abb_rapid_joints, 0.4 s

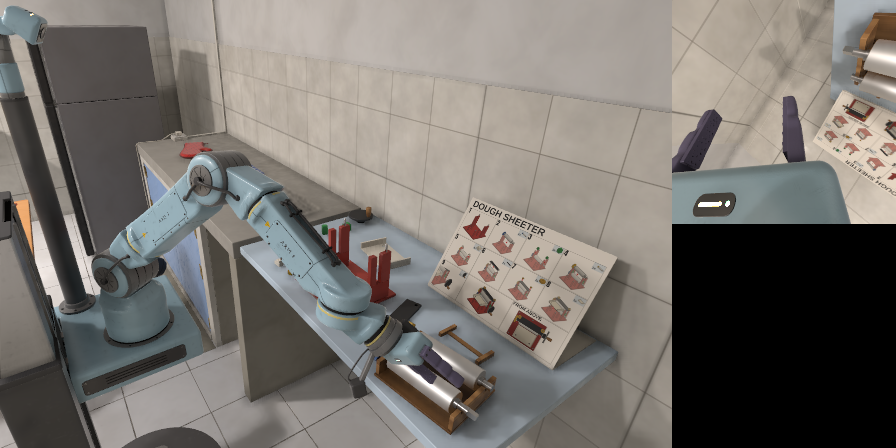R joints 55 44 -16 82 -88 -20 45, 409 -655 211, 48 -64 -60, 16 74 -65, 72. Torso joints 516. Base. Camera -29 -1004 752, 51 74 -44, 82 -57 1
MoveAbsJ [54.7,43.5,-16.1,82.2,-88.3,-20.1,44.5], vmax, fine, tool0;
g_MoveTo 72.0;
Set_torso [515.7];
Set_base [0.0,0.0,0.0];

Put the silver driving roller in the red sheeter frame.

MoveAbsJ [58.4,45.7,-17.1,79.6,-96.9,-37.6,38.9], vmax, fine, tool0;
Set_base [-0.1,0.0,0.0];
